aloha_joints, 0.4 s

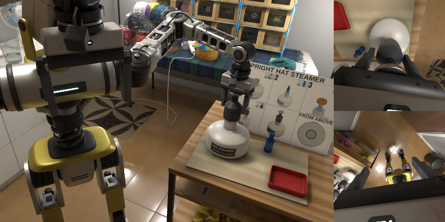R joints 143 -3 -110 53 144 -107 54, 403 24 494, 0 0 -100, 0 -100 0, 110. L joints 70 133 -77 112 102 -83 -86, 136 569 204, 0 0 -100, -91 -41 0, 73. Torso joints 479. Base. Camera 824 -39 735, -76 37 -54, 42 91 3
[1.213, 2.327, -1.339, 1.960, 1.785, -1.450, -1.496, 0.66, 2.489, -0.045, -1.914, 0.925, 2.517, -1.863, 0.949, 1.00, 0.479, 0.000, 0.000, 0.000]

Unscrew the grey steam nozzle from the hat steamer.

[1.211, 2.324, -1.338, 1.956, 1.785, -1.449, -1.489, 0.47, 2.489, -0.047, -1.914, 0.923, 2.517, -1.863, 0.949, 1.00, 0.479, 0.000, 0.000, 0.000]
